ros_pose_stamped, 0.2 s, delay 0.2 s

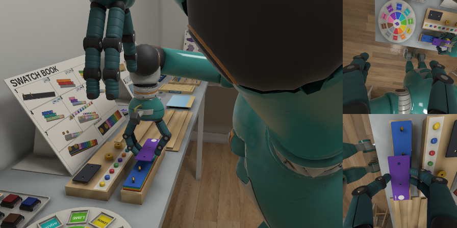R 388 -1 87, 0 -1 -100, 99 -12 0, 37, tips 0 -27 145, 12 27 146, -12 27 146. L 375 250 346, 0 0 -100, 0 -100 0, 126, tips 0 75 145, 12 -74 147, -12 -74 147. Base. Camera 265 622 431, 9 -93 -36, -100 -10 0
right_pose: {position: {x: 0.3876, y: -0.0008, z: 0.0875}, orientation: {x: 0.747, y: 0.665, z: -0.004, w: 0.004}}
right_gripper: {position: 0.0369}
right_thumb: {thumb_x: 0.0000, thumb_y: -0.0273, thumb_z: 0.1452}
right_index: {index_x: 0.0115, index_y: 0.0267, index_z: 0.1464}
right_middle: {middle_x: -0.0115, middle_y: 0.0268, middle_z: 0.1463}
left_pose: {position: {x: 0.3753, y: 0.2500, z: 0.3455}, orientation: {x: -1.000, y: 0.000, z: 0.000, w: 0.001}}
left_gripper: {position: 0.1261}
left_thumb: {thumb_x: 0.0000, thumb_y: 0.0751, thumb_z: 0.1454}
left_index: {index_x: 0.0115, index_y: -0.0741, index_z: 0.1465}
left_middle: {middle_x: -0.0115, middle_y: -0.0741, middle_z: 0.1465}
base: {forward: 0.0000, left: 0.0000, turn_left: 0.000}

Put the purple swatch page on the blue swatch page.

right_pose: {position: {x: 0.4022, y: 0.0572, z: 0.0785}, orientation: {x: 0.745, y: 0.667, z: 0.000, w: 0.007}}
right_gripper: {position: 0.0219}
right_thumb: {thumb_x: 0.0000, thumb_y: -0.0137, thumb_z: 0.1411}
right_index: {index_x: 0.0115, index_y: 0.0163, index_z: 0.1439}
right_middle: {middle_x: -0.0115, middle_y: 0.0174, middle_z: 0.1437}
left_pose: {position: {x: 0.3751, y: 0.2501, z: 0.3457}, orientation: {x: -1.000, y: 0.000, z: -0.001, w: 0.000}}
base: {forward: -0.0001, left: -0.0001, turn_left: 0.000}
